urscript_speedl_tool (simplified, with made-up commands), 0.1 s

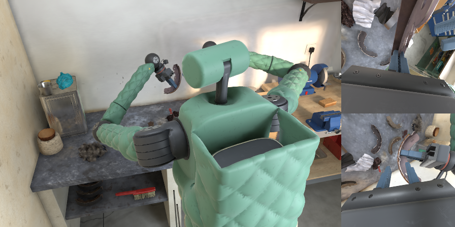R 72 753 1499, -62 78 3, -75 -58 -30, 38. L -7 818 1491, 59 81 -2, 63 -47 -62, 3. Base. Camera 1209, -2 57 82, 100 4 0

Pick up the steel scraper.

right: speedl(in_tool([0.001, -0.003, -0.003, 0.00, 0.00, 0.00]), a=5)
right: rq_move(166)
left: speedl(in_tool([0.002, 0.002, 0.002, 0.00, 0.00, 0.00]), a=5)
left: rq_move(255)
set_base([-0.091, -0.171, 0.00])
